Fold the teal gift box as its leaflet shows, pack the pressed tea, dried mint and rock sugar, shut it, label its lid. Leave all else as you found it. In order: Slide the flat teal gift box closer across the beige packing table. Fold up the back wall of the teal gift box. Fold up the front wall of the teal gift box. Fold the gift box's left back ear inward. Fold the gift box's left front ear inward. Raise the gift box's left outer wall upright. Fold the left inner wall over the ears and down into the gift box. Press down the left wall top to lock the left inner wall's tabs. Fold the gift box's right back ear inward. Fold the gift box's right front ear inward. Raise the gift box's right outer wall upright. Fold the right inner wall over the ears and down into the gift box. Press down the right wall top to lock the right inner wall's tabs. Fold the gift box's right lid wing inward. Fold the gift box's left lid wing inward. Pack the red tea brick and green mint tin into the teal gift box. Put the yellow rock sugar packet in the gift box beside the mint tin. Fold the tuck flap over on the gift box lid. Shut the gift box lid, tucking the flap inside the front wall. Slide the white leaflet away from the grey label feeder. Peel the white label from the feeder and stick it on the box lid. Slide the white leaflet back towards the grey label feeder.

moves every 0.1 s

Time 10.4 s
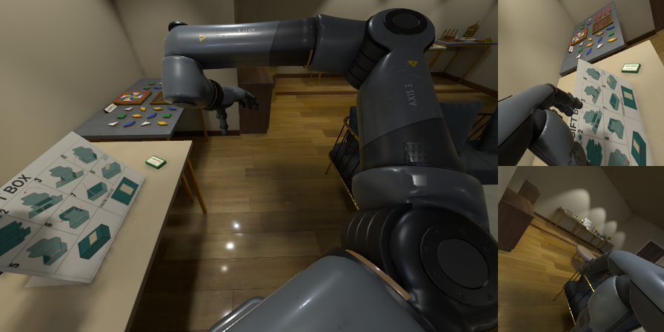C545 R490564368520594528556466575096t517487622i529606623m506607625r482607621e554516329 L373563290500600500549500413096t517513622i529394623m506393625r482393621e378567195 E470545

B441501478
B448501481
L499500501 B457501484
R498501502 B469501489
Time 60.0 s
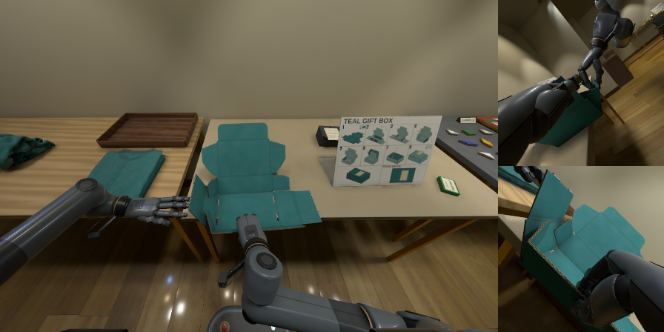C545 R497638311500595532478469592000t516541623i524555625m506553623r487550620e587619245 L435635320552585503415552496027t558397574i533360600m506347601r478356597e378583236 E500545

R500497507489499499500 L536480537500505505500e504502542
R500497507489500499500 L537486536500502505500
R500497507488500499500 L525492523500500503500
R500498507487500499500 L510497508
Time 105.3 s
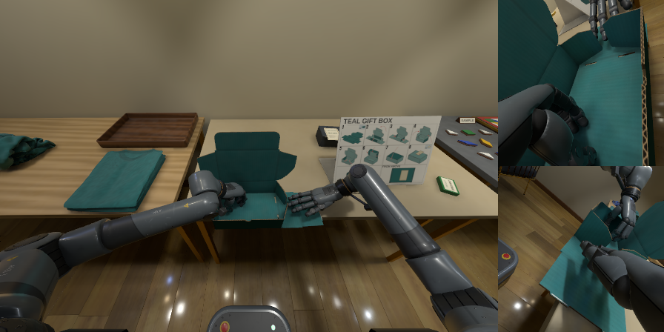C545 R566650337486599500401486498028t558603574i533643597m506653601r478644597e605605254 L488645338497600497425496434030t517476624i526430625m506430624r485430621e396592276 E500545

hold
hold
R517502495500505504500 L501500500t500501500i502482501
R535502488500510509500 L504488499498501502500t500506500i502476499m500494500r499494500e500492509
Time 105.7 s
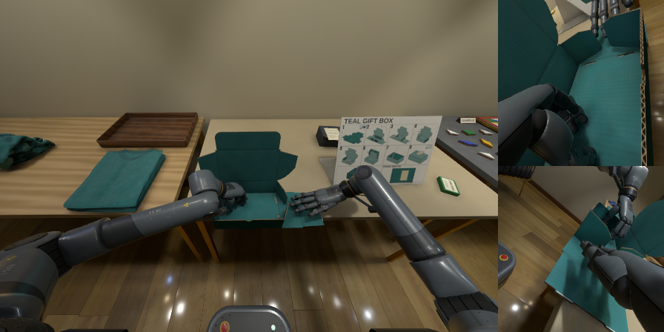C545 R571650335482598501402482503028t558603574i533643597m506653601r478644597e606605252 L488644337496600496425494434037t517477624i527418626m506429624r485429621e396592275 E500545

R544502484500512511500 L514476498501507499500t500512500i502475496m500489500r499488500
R540502484501511510500 L521468495503514495500t500516500i501493498m500484500r499484500
R524511489501507506500 L524468494504517493500t500518500i500499500m500483500r499484500
R507522496 L526472495503516492500t500518500i500498502m500483500r498483500
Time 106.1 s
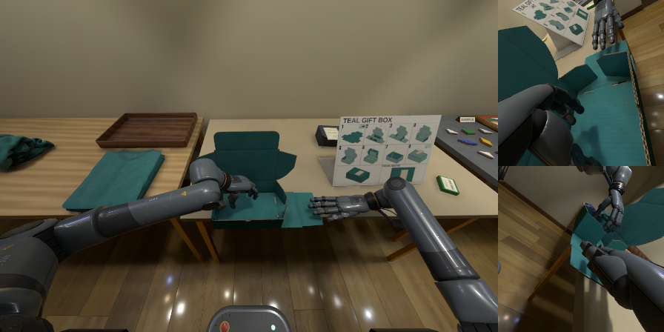C545 R583653330471595505406470515028t558603574i533643597m506653601r478644597e607605242 L497631336503600501413503450071t517495624i528405624m506410625r484411622e395587280 E500545

R499528501 L534480497503516492500t500518499i501492501m500483500r499484500
R499526502 L542488498503515493500t500514498i501490499m500485500r499486499
R500516500 L550494497503514494500
R501508498i500499500 L553498497503513494500r500495500
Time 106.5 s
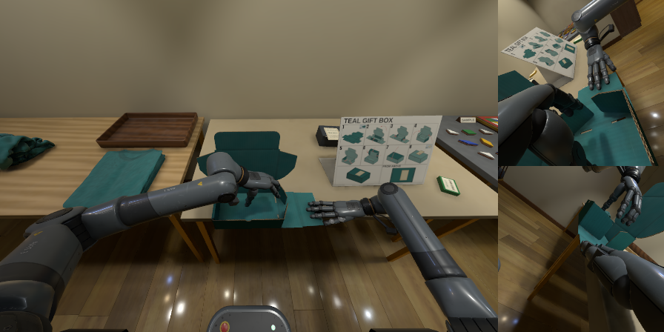C545 R583661331469595506406469515031t558603574i534645594m506656597r478646594e605607243 L516627334513599503405514471096t517512622i529396624m506393625r482394621e404588288 E500545

Ri500499501r500498503 L551503499503512494500r500498500
Ri500497503m500496505 L545510499502511494500
Rm500495506r500496505 L529527499501507496500t500501500
L510540500501503498500
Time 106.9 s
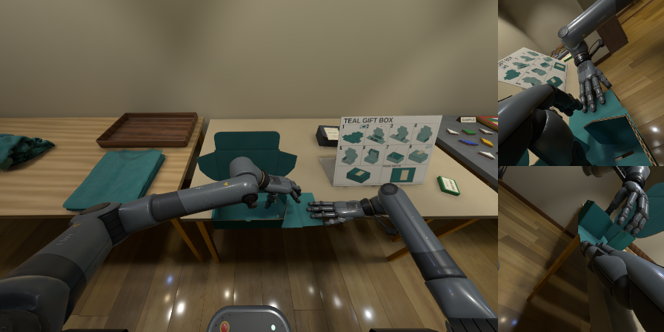C545 R583661330469595506406468515031t558603574i534645593m506656597r478647594e605607243 L532634333520598503403520484096t517513622i529396624m506393625r482393621e417592293 E500545

Rm500494507r501495506 L490532500
Rm500494507r500496505 L476513500
Ri500497504m500493508 L467504500500500497500
L464502500501500495500
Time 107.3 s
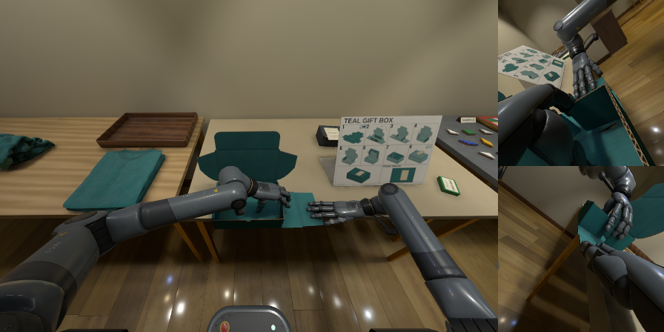C545 R583661330468595506407468515030t558603574i534645594m506656598r478646595e605607243 L522640333523597504404524485096t517513622i529396624m506393625r482393621e411593288 E500545

Ri500497505m500493508 L466502499501500493500i500497499
R501503498i499496506m500493509 L472503499501500494500
R501489492i499495506m500492509 L484507500500500496500i500497499
R500477484498500497500i499494507m500491510r500496504 L494510501
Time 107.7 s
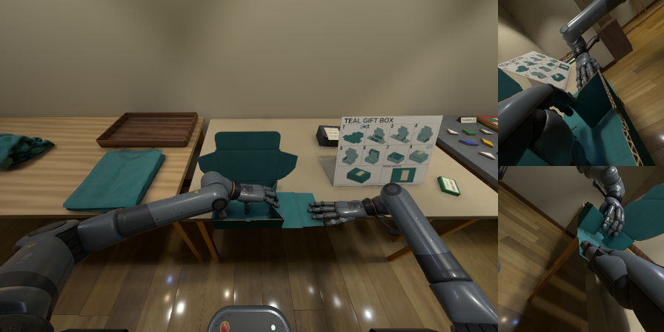C545 R583657328470595505406469515025t558603574i533641599m506650605r478643599e606607241 L513641333531595505406531485096t517513622i529392623m506393625r482393621e401591281 E500545

R496482472500505501500i500499501r500498501 L499508500
R491496462502511505500i500502497m500503497r500501498
R488505457502514508500i500503496m500506494 Li500501500
R488507457503515509500m500505494r500502498
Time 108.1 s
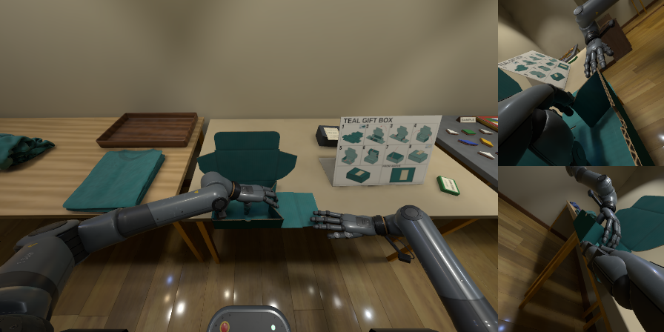C545 R579655313463592513413461529027t558603574i533642597m506651603r478643598e604607221 L513642333530595505406531485096t517513622i529393623m506393625r482393621e401592282 E500545

R489509460503515509500 Li500501500r500501501
R490511465503514509500
R494517477504513509500m500501499 Li500501501
R498523487505513509500 Lr500502500
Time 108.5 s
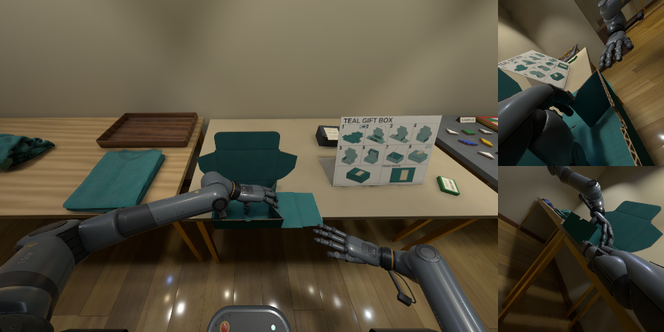C545 R576661300456586527426448543028t558603574i533642597m506653601r478644597e592608200 L513642333530595505406530485096t517513622i529393623m506393625r482393621e401591282 E500545

R500526494506513509500
R500527496506513509500
R499526499506512508500
R499522505505510507500 Lt501499500i500501500
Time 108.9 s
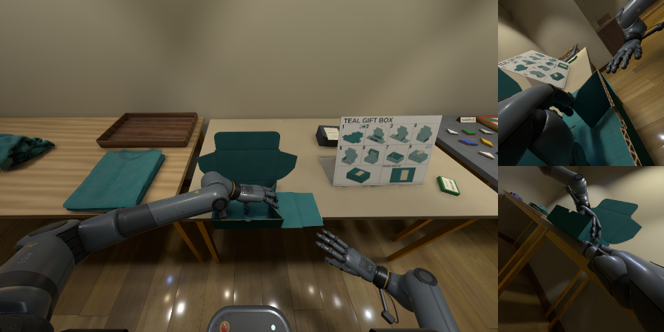C545 R576672299452576543443435550028t558603574i533642597m506653601r478644597e580613198 L513642333530595505406530485096t517513622i529394623m506393625r482394621e401591282 E500545

R499513519503506504500
R500501530 Lr500499500
R502484526499495500500
R505469515499490499500
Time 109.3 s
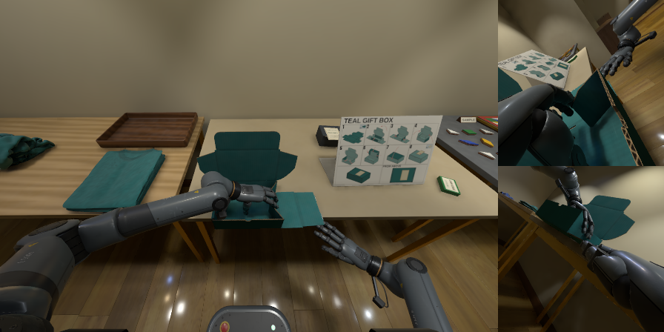C545 R576669309449575543444433549028t558603574i533642597m506653601r478644597e581616205 L513642333530595505406530485096t517513621i529394623m506393625r482393621e401591282 E500545

R506467509499487498500
R504472507498486497500 Li500501500
R502475507498486498500 Lt500498501i500502501
R501476507499486498500 Li500503501
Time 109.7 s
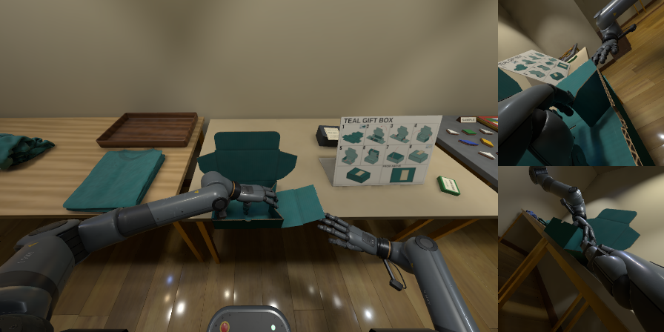C545 R578657311445577531432437537027t558603574i533642597m506652603r478644597e591613210 L513642333530595505406530485096t517513622i529395624m506393625r482393621e401591282 E500545

R499476509499485498500 Lt501497501i500504501
R497476511498483497500m500502498 L499504499500500498500i500505501
R496476512498482497500m500502497 L496502499501500491500
R495477511499484497500m500503497 L494499499502500484500t501497501i500504501
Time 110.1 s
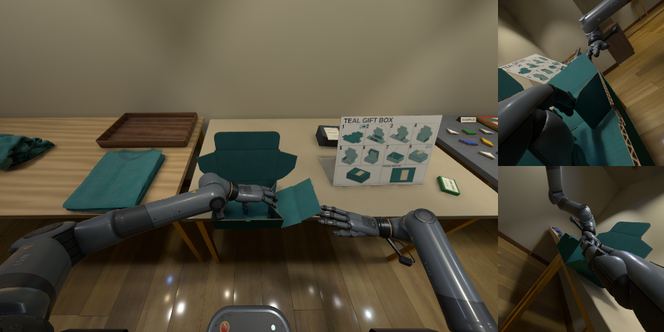C545 R576647315443580515422441520027t558603574i533642597m506652603r478644597e599611221 L512641333536593506408537486096t517513622i528400625m506393625r482393621e399591280 E500545

R497485506499490498500 L491499498503500481500t501496501i500504502
Rm500502497e506496506 L491499498503500480500i500504502
Rm500502497 L493501498502500483500t500497500i500503500
R499500502m500503496 L496503499502499487500t500495501i500504500m500503500r500504500e501517480
